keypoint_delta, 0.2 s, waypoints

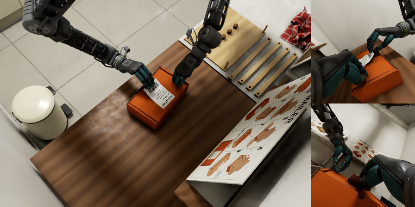R 28 973 560, 67 50 -55, 38 -87 -32, 0, tips 16 43 123, 21 54 125, 4 55 125, -12 50 122. L 136 992 587, -24 96 -14, 55 26 79, 0, tips 13 -43 122, 22 -51 126, 4 -50 125, -12 -51 121. Base. Camera 1079, 5 90 43, 100 -5 0

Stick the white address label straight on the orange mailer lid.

R496500494505500505505500506t499507498i500494498m500498499r500500500 L500502500500500501500500501t500499499i500501500m500501500r500500500 B500500500
